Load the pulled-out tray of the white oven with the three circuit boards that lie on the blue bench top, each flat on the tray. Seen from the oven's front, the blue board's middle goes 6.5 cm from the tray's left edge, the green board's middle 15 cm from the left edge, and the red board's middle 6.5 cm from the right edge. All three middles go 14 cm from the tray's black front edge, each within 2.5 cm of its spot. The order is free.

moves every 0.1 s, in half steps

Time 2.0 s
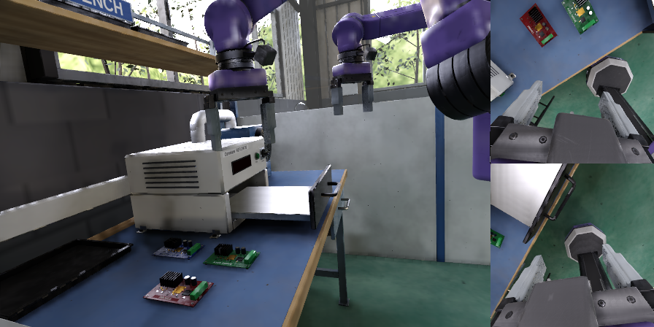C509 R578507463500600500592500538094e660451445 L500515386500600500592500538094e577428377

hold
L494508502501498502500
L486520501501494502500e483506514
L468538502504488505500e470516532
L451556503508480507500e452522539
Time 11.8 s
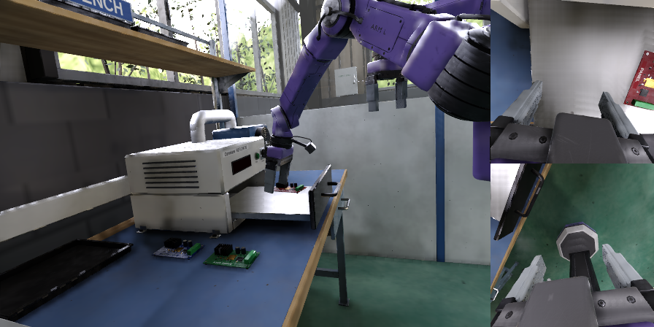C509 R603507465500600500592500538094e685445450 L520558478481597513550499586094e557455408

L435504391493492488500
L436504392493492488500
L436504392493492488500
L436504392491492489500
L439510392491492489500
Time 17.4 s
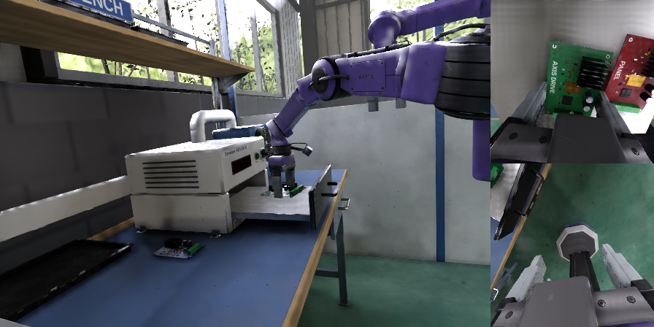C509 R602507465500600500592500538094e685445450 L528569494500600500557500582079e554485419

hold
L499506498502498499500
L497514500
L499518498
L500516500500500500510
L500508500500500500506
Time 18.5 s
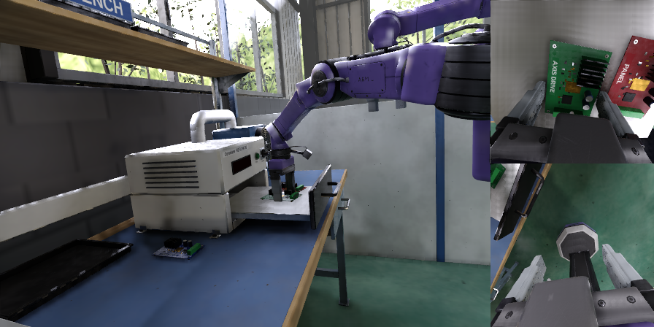C509 R602507465500600500592500538094e685445450 L528570494500600500556500583085e553487419

L497438493
L491422479500498500500
L475426450
L462444421501496502509
L450472396501494502500
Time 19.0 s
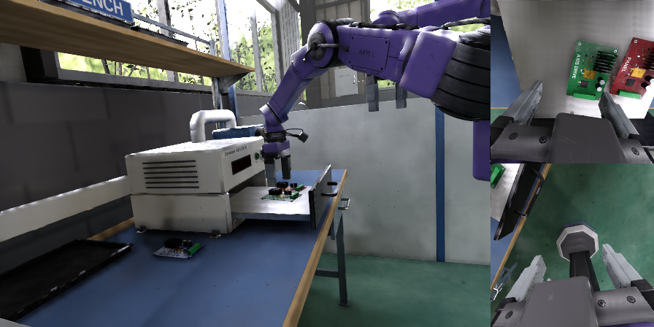C509 R603507465500600500592500538094e685445450 L523556484499600501555499584094e552469413

L447496386501494502500
L444514383500494503500
L444522386500494503500e465452444
L442528387500492503500
L441530388500492503500
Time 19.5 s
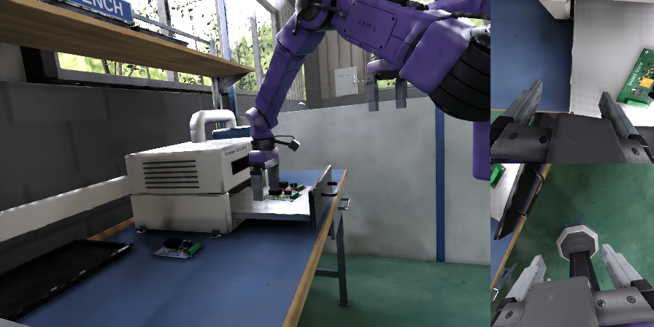C509 R603507465500600500592500538094e685445450 L510560457497600502550499587094e544454399

L435528391500492503500
L428524398500492503500
L414520410501492502500
L403516424501492502500
L388506447500492503500
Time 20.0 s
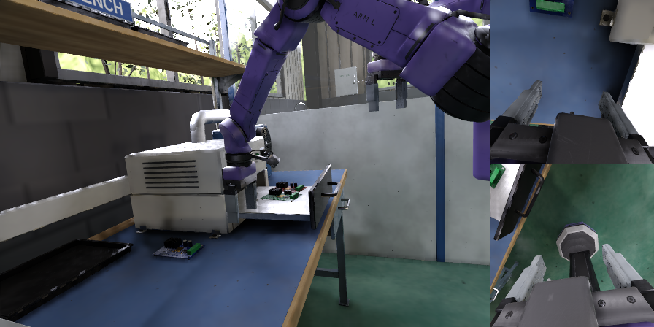C509 R603507465500600500592500538094e685445450 L491564435496600503544499590094e535452388

L379498471501492504500
L375492501501492504500
L377492520
L383512530500494503500
L396536530501494504500
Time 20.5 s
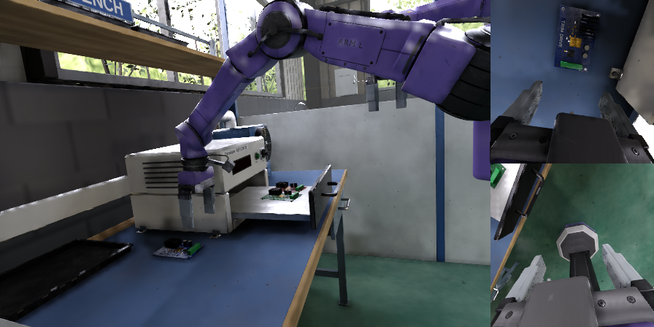C509 R603507465500600500592500538094e685445450 L463565436494600503539500592094e524467387

L424560523
L453568515503498503500
L481560508
L494544505
L501524504
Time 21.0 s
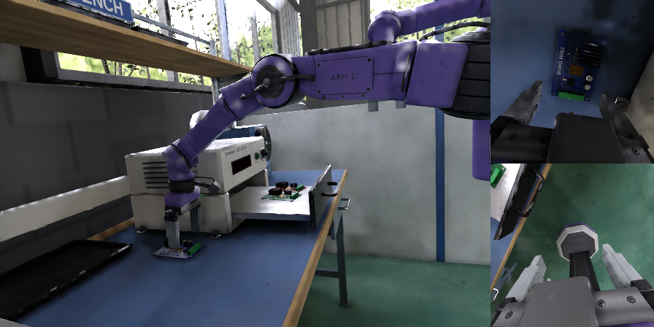C509 R602507465500600500592500538094e685445450 L454578438492600503538500593094e520487391

hold
hold
hold
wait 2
L501512502
L504524502
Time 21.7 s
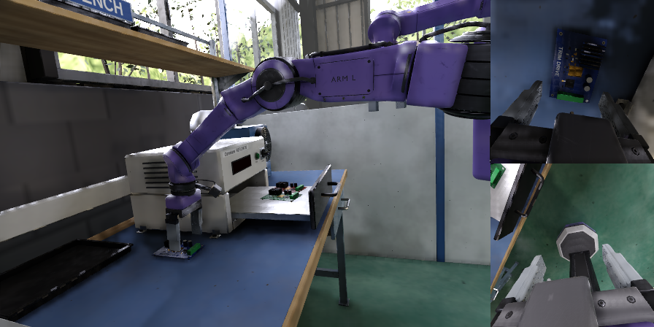C509 R603507465500600500592500538094e685445450 L454580439492600504538500593094e520488392

L504534502
L503534500
L500530500498500501500
L500522500
hold
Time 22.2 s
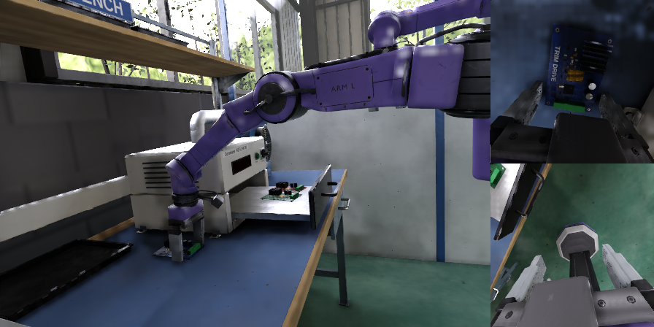C509 R602507465500600500592500538094e685445450 L455586439492600503538500593094e520494393

hold
L500500500
L500500500500500500479
hold
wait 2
L500498500
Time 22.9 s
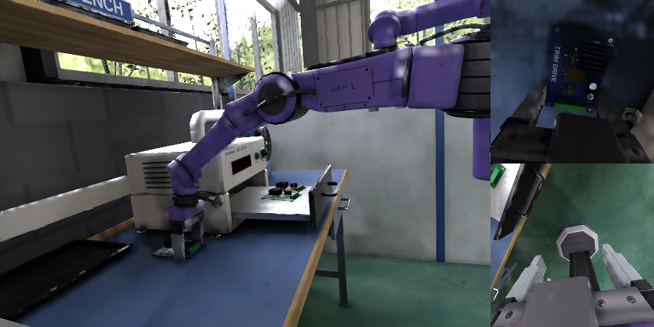C509 R603507465500600500592500538094e685445450 L455587439492600503538500593079e520494393

L500486500
L502468499
L506440498500502500500
L515420496
L534406491500504500500
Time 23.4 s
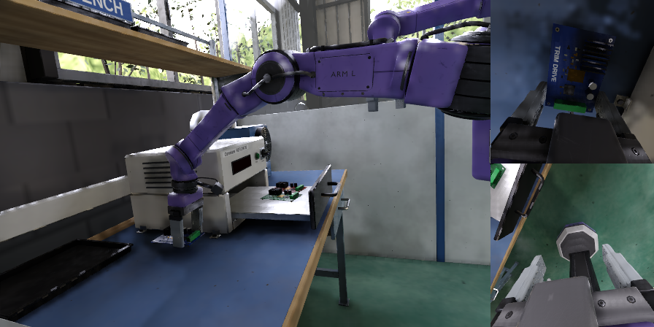C509 R602507465500600500592500538094e685445450 L455578439492600503539500592079e520485392

L554404484500506500500
L578418478499508498500
L597438473499508498500e538386464
L610464468499508498500e543402468
L616482468499508498500e548416474
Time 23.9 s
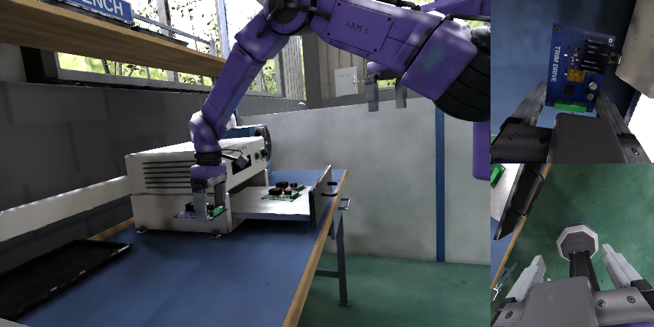C509 R603507465500600500592500538094e685445450 L476561433492600504544500590079e528458385

L619494476499508498500e551432487
L621498487499508498500e554442497
L622500507499508498500e556456512
L616500530499508498500e554470523
L604498555500508500500e550486537
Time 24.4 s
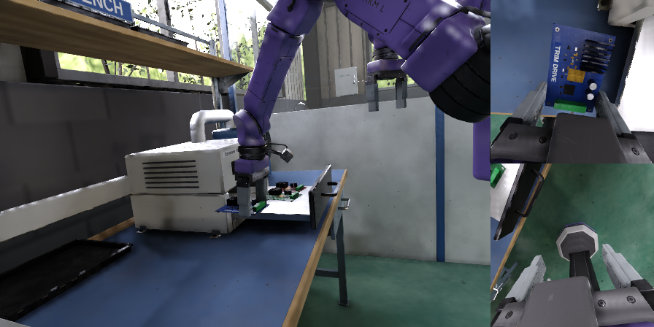C509 R603507465500600500592500538094e685445450 L503560435492600504550500587079e540445385

L588498578500508500500
L571498594500508500500
L559500604500508500500
L550504606
L544512603502506499500
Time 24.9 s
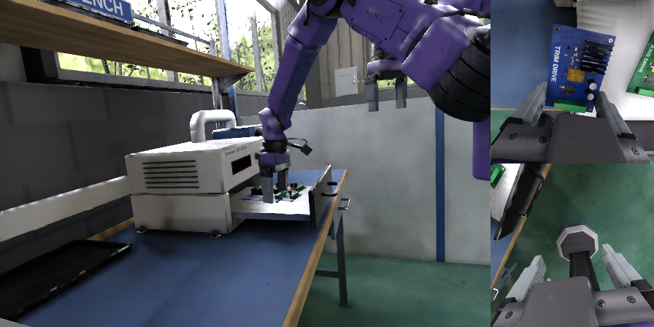C509 R603507465500600500592500538094e685445450 L518560457492600504554501584079e549448398

L536524586
L526536564
L515538537
L505532516
L501518504
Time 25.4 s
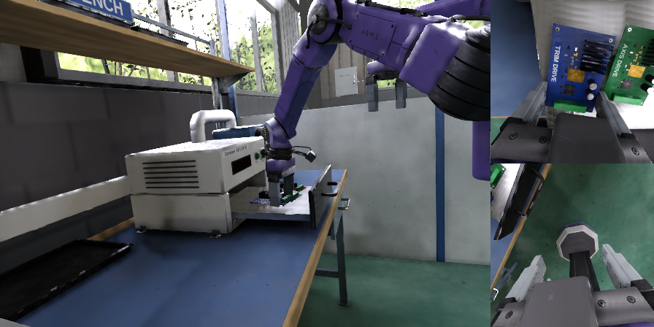C509 R603507465500600500592500538094e685445450 L522568469493600504556500583079e552458407

hold
L500500500
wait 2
L500508497500502500500
L500514497
L500518497501502502500
